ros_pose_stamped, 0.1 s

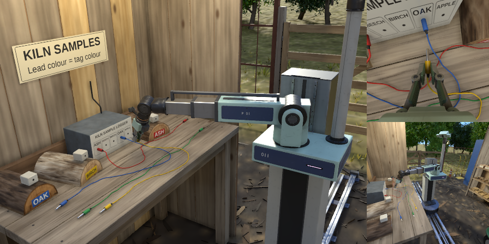R 238 -717 952, -10 -45 -89, -98 21 1, 13. Base. Camera 1427 409 1680, -76 -53 -37, -56 83 -4
pose: {position: {x: 0.2385, y: -0.7165, z: 0.9518}, orientation: {x: 0.613, y: -0.754, z: 0.148, w: 0.186}}
gripper: {position: 0.0126}
base: {forward: 0.0000, left: 0.0000, turn_left: 0.000}

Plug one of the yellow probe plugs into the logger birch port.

pose: {position: {x: 0.2697, y: -0.7405, z: 0.9363}, orientation: {x: 0.666, y: -0.707, z: 0.165, w: 0.173}}
gripper: {position: 0.0000}
